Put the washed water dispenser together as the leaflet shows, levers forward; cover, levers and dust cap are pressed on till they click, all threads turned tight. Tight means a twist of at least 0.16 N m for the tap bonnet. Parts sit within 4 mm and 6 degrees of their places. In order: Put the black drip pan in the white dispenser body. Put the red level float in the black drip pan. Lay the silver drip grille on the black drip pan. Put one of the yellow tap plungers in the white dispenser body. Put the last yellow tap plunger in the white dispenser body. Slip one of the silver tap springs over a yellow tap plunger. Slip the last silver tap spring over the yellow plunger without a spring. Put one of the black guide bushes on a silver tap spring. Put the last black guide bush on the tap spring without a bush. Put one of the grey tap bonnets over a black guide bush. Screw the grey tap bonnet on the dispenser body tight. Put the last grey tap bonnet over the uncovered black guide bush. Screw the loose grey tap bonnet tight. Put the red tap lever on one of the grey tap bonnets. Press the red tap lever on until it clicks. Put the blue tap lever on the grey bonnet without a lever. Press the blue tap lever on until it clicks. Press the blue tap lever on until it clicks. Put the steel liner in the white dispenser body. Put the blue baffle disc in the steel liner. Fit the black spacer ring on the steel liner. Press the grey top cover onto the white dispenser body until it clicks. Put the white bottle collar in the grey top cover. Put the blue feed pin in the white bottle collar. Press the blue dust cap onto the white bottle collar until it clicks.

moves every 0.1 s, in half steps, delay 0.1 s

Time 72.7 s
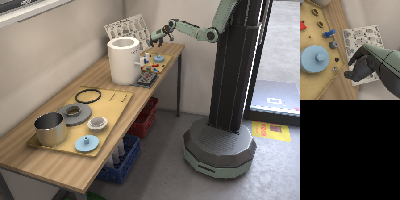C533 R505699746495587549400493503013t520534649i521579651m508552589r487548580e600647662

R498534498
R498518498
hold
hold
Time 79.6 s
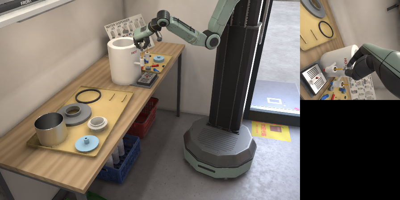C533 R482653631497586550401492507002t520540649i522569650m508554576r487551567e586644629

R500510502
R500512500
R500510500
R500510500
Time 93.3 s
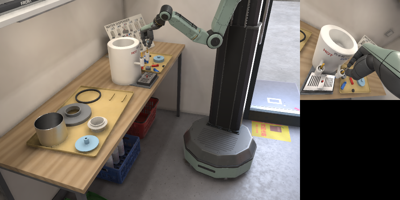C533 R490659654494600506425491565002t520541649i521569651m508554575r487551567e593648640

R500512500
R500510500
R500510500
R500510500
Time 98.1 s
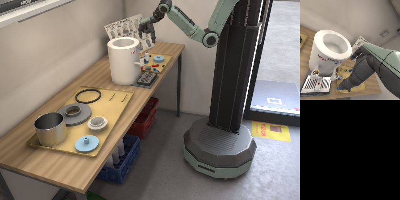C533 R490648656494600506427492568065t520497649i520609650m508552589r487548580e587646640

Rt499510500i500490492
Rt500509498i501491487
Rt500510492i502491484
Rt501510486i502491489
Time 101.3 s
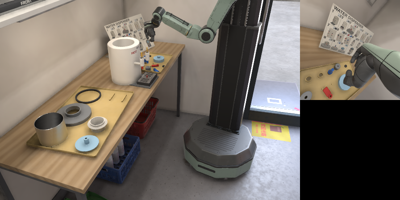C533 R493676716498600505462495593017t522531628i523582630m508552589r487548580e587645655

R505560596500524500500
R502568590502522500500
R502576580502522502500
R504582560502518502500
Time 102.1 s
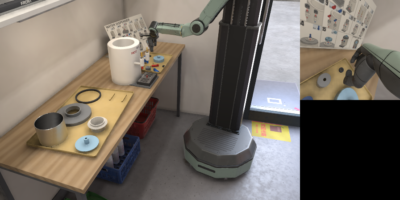C533 R495708745500600503490497599017t522531628i523582630m508552589r487548580e575637669

R500532500
R500518498
hold
hold
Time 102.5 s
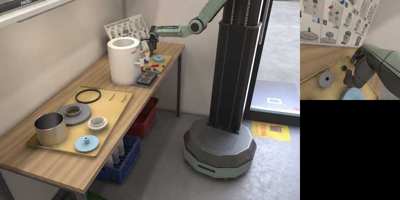C533 R495714745500600504491496600017t522531628i523582630m508552589r487548580e573635670

hold
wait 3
R498510502498492500500
R496520502498486500500
R494522502498488500500
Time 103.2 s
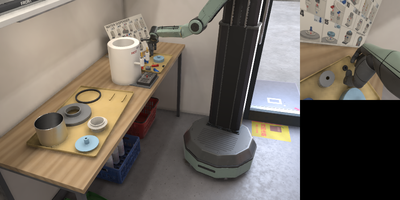C533 R495716745500600503487497599017t522531628i523582630m508552589r487548580e573635671

R494522500
R494520498500498500500
R496516498
hold
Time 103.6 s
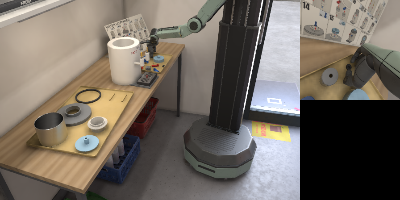C533 R493721745500600503483497599017t522531628i523582630m508552589r487548580e572633672

hold
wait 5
R500500500t500503500i500497500
R500502500t500505500i500495500
hold
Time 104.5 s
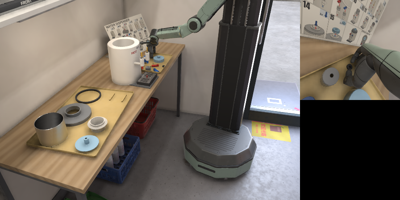C533 R493721745500600503483497599016t522532628i523581630m508552589r487548580e571633673

Ri500495500
Ri500495500
Rt500501500
Rt500502500i500495500
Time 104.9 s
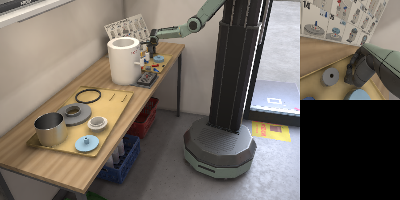C533 R493721745500600503483497599009t522536628i524575630m508552589r487548580e571633673

R500502500t500503500i500498500
Rt501500500i500499500
Rt500502499i500498499m500500497r500500498
Rm500500496r500500496
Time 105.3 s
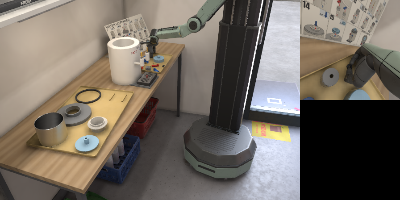C533 R493721746500600503483497599007t522537629i524573631m508552589r487548580e571633673

Rt500504499i500496499m500500496
R500494498i501496499m500500496r500500496
R500478498m500500496r500500497
R500462496500496500500m500500496r500500497
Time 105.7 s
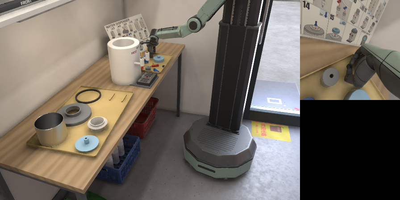C533 R493721745500600503483497599006t522537628i524573630m508552584r487548575e571633673

R500450488500492500500m500500496r500501497
R499448472500486500500
R499450452500478500500i500496499m500501498r500501498
R498454438500472500500
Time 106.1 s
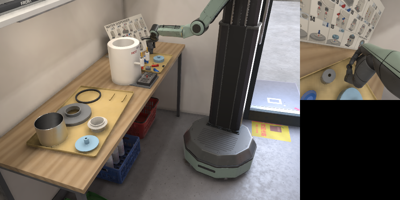C533 R493710742499600503477497597006t522537629i524572630m508552579r487549571e577638668

R498452426500464500500t501504498m500501499r500501498
R500450414500456500500
R503448404498448500500
R507446398498440500500
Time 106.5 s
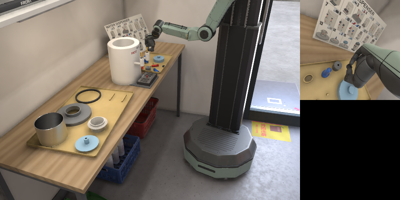C533 R493699726498600504452496588006t523538628i524572631m508554578r487550569e588645659

R509442398498434500500
R509440400498432498500
R509438400498430498500
R511436402496428500500
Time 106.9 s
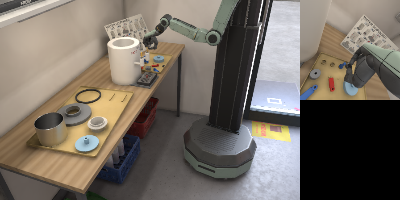C533 R494688706497600503420496560006t523538628i524572631m508554578r487551569e599649652

R511434404496428500500
R509434404498426498500
R503434402498426498500
R499436400496428498500
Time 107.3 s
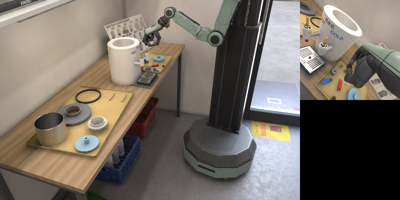C533 R497672682496600502400496503006t523538628i524572631m508554578r487551569e601649651

R491438398496430498500
R481444396496434498500
R471452397498438498500
R459462395498440498500
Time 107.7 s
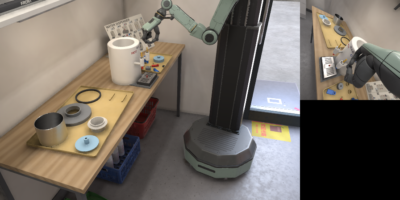C533 R495658659497600500412497452006t523538628i524572631m508554578r487551569e590646653

R451476403496448498500
R448492417496460498500
R456512437498470500500
R471530461498478500500t499503499i501496497
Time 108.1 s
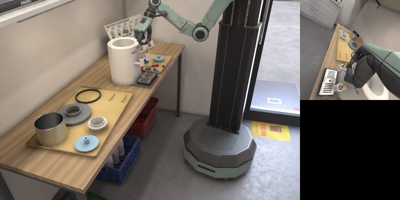C533 R486653640498600498435498424006t523538628i524572631m508554578r487551569e574639651

R483538480498486500500
R492536494498492502500
R498526500
R500510500
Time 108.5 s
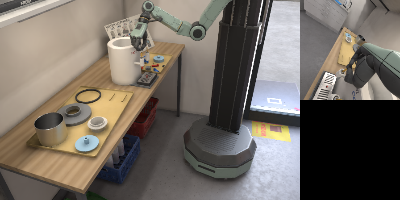C533 R481660632499600498448497415007t522537629i524572630m508554578r487551569e571638650

hold
hold
hold
hold
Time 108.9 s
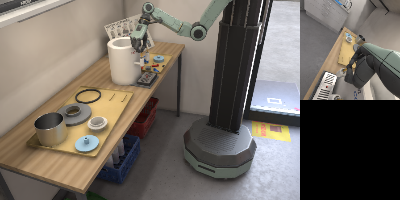C533 R481662632498600497448497415007t522537629i524572630m508554578r487551569e571638650

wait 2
R500502500
R500506502
R500510502502500498500
R500510502
R500508500
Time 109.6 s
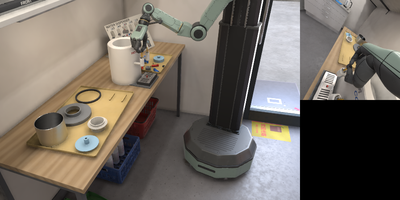C533 R481663633499600498448498415007t522537629i524572630m508554578r487551569e571638650

R500510500
R500510500
R500510500
R500510500
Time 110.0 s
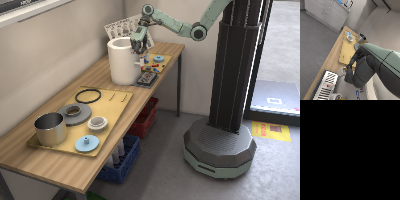C533 R481665633499600498448498415007t522537629i524572630m508554578r487551569e572639650

R500510500
R500510500
R500510500t501504499i500497499
R500510500
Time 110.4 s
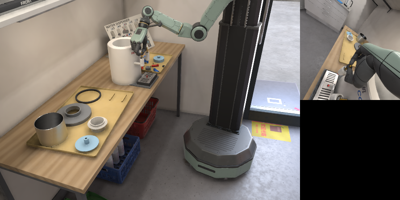C533 R480668633499600498448498415007t522537629i524572630m508554578r487551569e572639650

R500510500
R500510498
R500510498
R500510500
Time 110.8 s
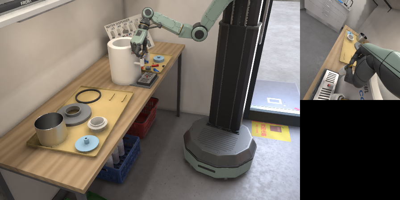C533 R480670633499600498448498415007t522537629i524572630m508554578r487551569e573639650

R500508500
R500506500
hold
hold
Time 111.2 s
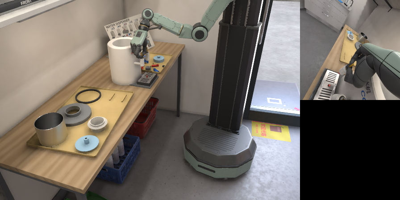C533 R480671633499600498448498415007t522537629i524572630m508554578r487551569e573639649

R500502500t500503499
Rt500501500i500499500
Rt500499500i500501500
R500500500
R500486500t500499500i500501500
R500472500t500499500i500501500
R500466500t500496500i499503500
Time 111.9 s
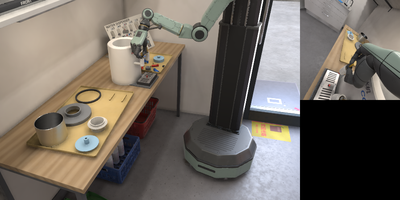C533 R480670633499600498448498415009t522536629i524574630m508554578r487551569e573639649

R502466500t500493501i499507500m500499503r500499503
R512472502t500496500m500499507r500499506
R526484505t500499500m500500507r500498507
R550504515500498500500m500500507r500499506
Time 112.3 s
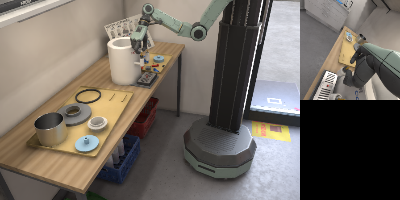C533 R481663633499600498448498415017t522530629i523580631m508553581r487549572e572639650

R573522524500496500500m500500505r500499504
R585536536498494500500r500500503
R589548548498494500500
R582558560500492498500
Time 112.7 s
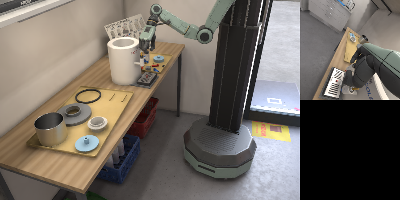C533 R496667638498600498450497413017t522531629i523581631m508553589r487548579e584644650

R570564572502492498500
R554564581500492498500
R544564589500492498500
R533562595502492498500
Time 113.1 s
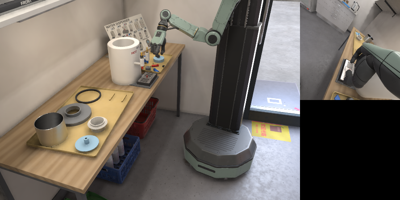C533 R510679651498600497454497411017t522531629i523581631m508553589r487548579e597648652

R523560599502492498500
R513558604502492500500
R505556604502492500500
R497556600502492498500
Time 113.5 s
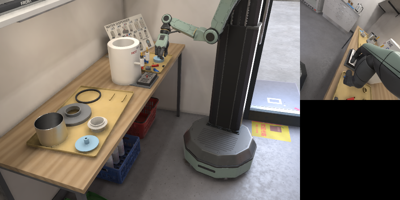C533 R517694675498600496460496408017t522531629i523581631m508553589r487548579e596647659

R490556590502494500500
R488556562502496500500
R489554534
R494544514
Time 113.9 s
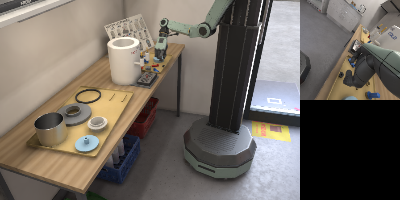C533 R516707694499600495465495406017t522531629i523581631m508553589r487548579e587641671

R498532504
R500516500
R500504500
hold
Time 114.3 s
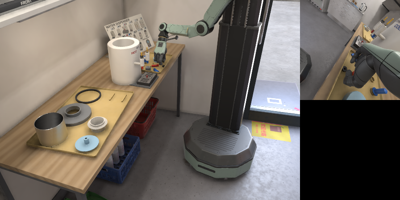C533 R515714696499600496465496406017t522531629i523581631m508553589r487548579e585640673

hold
hold
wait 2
R504512500500498500500
R506524498
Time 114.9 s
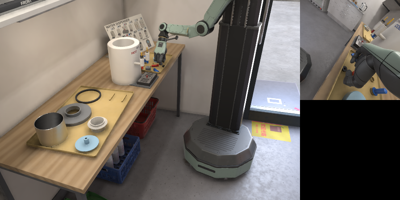C533 R515714696499600497465497406017t522531629i523581631m508553589r487548579e585640673

R506524498
R506520498500500502500
R506518498
R504514498
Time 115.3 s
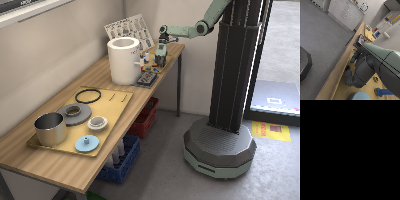C533 R517719695499600497466496406017t522531629i523581631m508553589r487548579e585640673

R500506500
R500502500
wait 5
Rt500503500i500496500
R502502500t500505500i501495500
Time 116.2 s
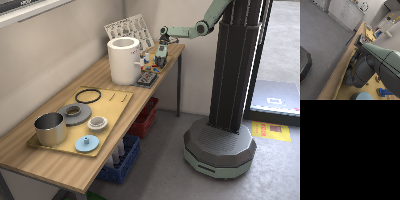C533 R517721695498600497466496406017t522531629i523581631m508553589r487548579e585640673

Ri501495500
Ri501495500
Rt500502500i500495500
Rt500502500i500495500
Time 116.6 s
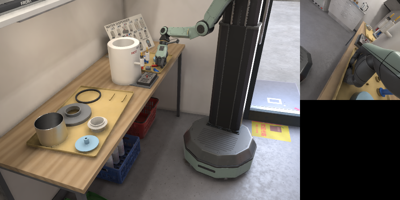C533 R517721695498600497466496406009t522535629i524575631m508553589r487548579e585640673

Rt500499500i500499500
Rt500501499i500498499m500500499r500500498
Rt501502498i501498498m500500496r500500496
Rt501504499i501496499
R500502500m500500496r500500496
Rm500500496r500500497
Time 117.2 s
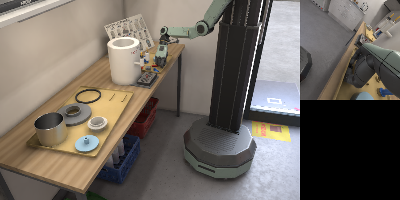C533 R517721695498600497466496406008t523536628i524573630m508553586r487548576e585640673

R500494500m500500496r500500497
R500480500m500500496r500501497
R500464500500504500500
R500450498500512500500t500504499i501495498m500501497r500501498
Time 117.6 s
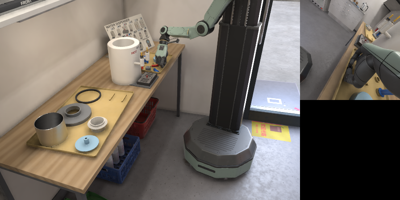C533 R517719695498600497466496406007t523536628i524573631m508553581r487549572e586640673

R498438494500524500500
R494428488500536500500i500496498r500501499
R490424482500542500500
R485424476498548500500
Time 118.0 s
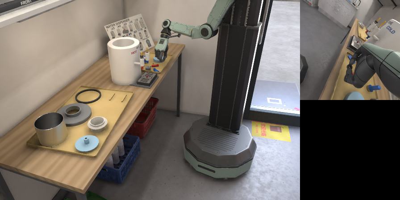C533 R517708694498600497453497412007t523536629i525572631m508554578r487550570e592644667

R481424470498556500500
R479426467498560500500
R477430463500560500500
R475432461500560500500
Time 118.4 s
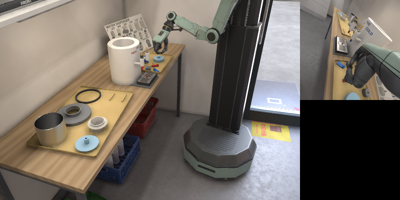C533 R512689688497600498419497441007t523536629i524572631m508554578r487550570e601648658

R475436461500560500500
R475442463500558502500
R477444463500556502500
R475444461498556502500
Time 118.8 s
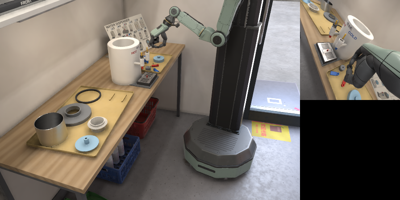C533 R507674680497600500402497483007t523536629i524572631m508554578r487550570e607650650

R475446459498556502500
R473444457500556500500
R469442455500556500500
R467444451500556500500
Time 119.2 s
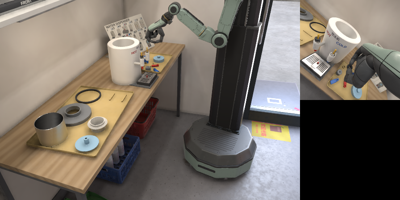C533 R501662671497600501404496527007t523536629i524572631m508554578r487550570e604650647

R465450449500552498500
R465462449500546498500i500497500
R471488455500536500500t500502499i500498500
R479510467500526500500t500500501i500500501m500499512r500498510
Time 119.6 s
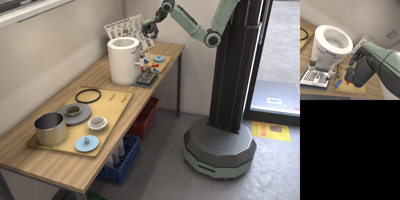C533 R495652661497600502419496559002t523540628i525569629m508554578r487550570e590647642

Rt499503501i500498501
R500504498500502500500t499504501i500497501
R502502502500500500500t499505501i500496501
R500500500t500504500i500496500
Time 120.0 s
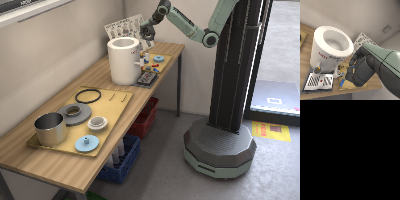C533 R491652655497600503430496571000t522543628i525566630m508553589r487548579e587646640

Rt500504500
R504512502498498500500t500497500i499506500
R514538510494492502500t500493500i499510500
R520564517488484502500t500490500i498512500
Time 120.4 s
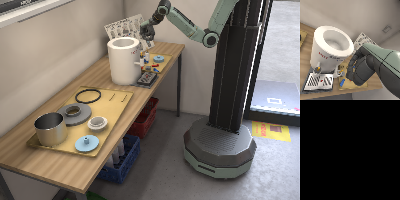C533 R491653655497600503430496571000t522547629i525564631m508553589r487548579e588646640

R527584525478474505500t501489501i499511500
R527598527472466505500t501489501i499510500
R519602528470464503500t500489500i499510499
R507602524470464501500t499489500i498510500
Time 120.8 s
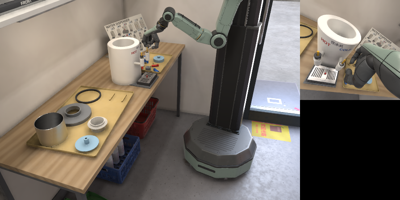C533 R496671660497599487417505556014t523533630i523580631m508553590r487548579e603650644

R496600518472468501500t497489506i498511506
R492592512476474501500t496490512i498509511
R492572508484482500500t498490515i498510515
R494554504492488500500t500492512i499510513
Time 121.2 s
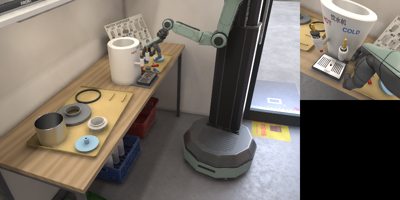C533 R497693663503594466406515532036t520519636i521594638m508553590r487548579e605650648

R498540502t502490507i500507506
R502526500t502490503i500509502
R502512500t501490500i500510500
R500502500500500500500t500489500i500511500
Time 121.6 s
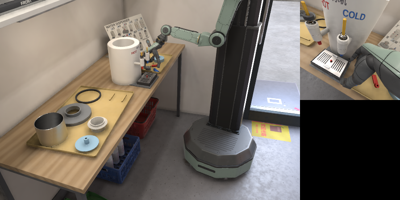C533 R496702663506593463405516526052t520507648i520605650m508553590r487548579e603650649

Rt498492500
hold
Rt499499500
hold
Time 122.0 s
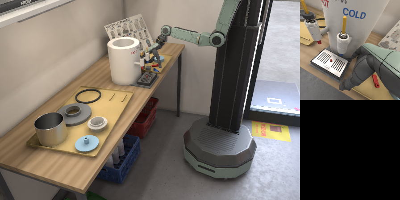C533 R496703663506593463405516526071t519495649i519617650m508553590r487548579e603650649

hold
R498510498
R496520496
R496522494
R494520494
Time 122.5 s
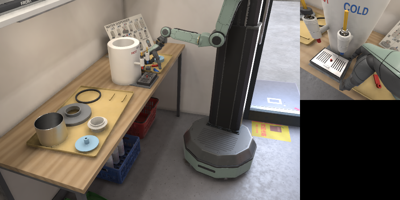C533 R496706663506593463405517526071t519495649i519617650m508553590r487548579e603650649

R496518496
R496514498
R496512498
R498508498
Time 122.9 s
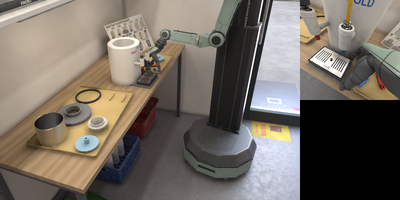C533 R495709662506593463405517526071t519495649i519617650m508553590r487548579e602650649

R498508498
R498508498
hold
Ri500501500
